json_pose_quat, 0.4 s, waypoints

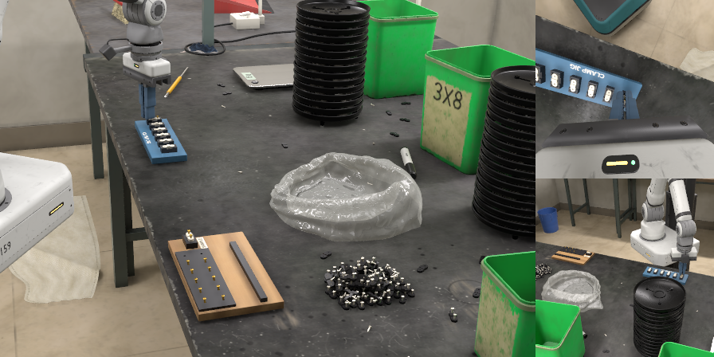R 201 438 804, 0 0 -100, -86 50 0, 4. Camera 919 -1003 1385, -27 87 -42, 95 31 3
{"arm": {"position": [0.201, 0.438, 0.804], "rotation": [0.001, 0.498, -0.867, 0.002], "gripper": 0.004}}

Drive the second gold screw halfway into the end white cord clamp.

{"arm": {"position": [0.198, 0.443, 0.801], "rotation": [0.001, 0.057, -0.998, 0.002], "gripper": 0.000}}
